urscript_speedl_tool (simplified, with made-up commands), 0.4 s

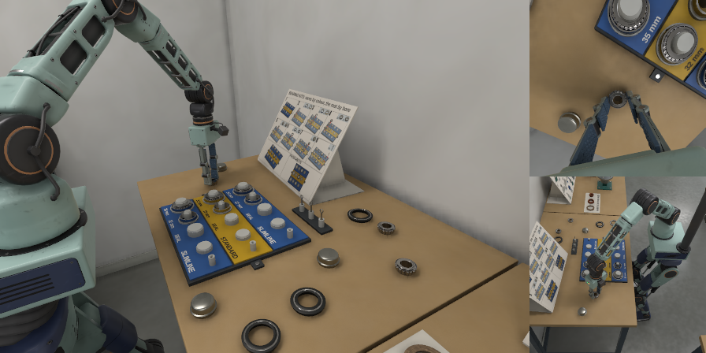R -208 418 977, 0 100 0, -32 0 -95, 39. Base. Camera 435, -2 40 91, 100 6 0

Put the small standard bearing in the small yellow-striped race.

speedl(in_tool([0.006, 0.007, -0.055, 0.00, 0.00, 0.00]), a=5)
rq_move(201)
set_base([0.000, 0.000, 0.000])
